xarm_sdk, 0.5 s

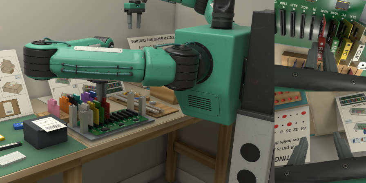R 684 -362 347, 0 -1 -100, 21 98 -1, 50. L 467 148 120, 0 0 -100, 22 98 0, 11. Base. Camera -394 1143 549, 55 -79 -29, -82 -58 3
right.set_servo_cartesian([683.6, -362.5, 347.4, -179.6, -0.2, 167.8])
right.set_gripper_position(390)
left.set_servo_cartesian([466.7, 147.5, 119.6, -179.9, 0.0, 167.6])
left.set_gripper_position(82)
base.move(0.0, 0.0, 0.0)

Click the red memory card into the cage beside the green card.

right.set_servo_cartesian([683.7, -362.4, 347.1, -179.6, -0.2, 167.8])
left.set_servo_cartesian([467.6, 148.0, 112.9, -180.0, 0.0, 167.5])
left.set_gripper_position(0)
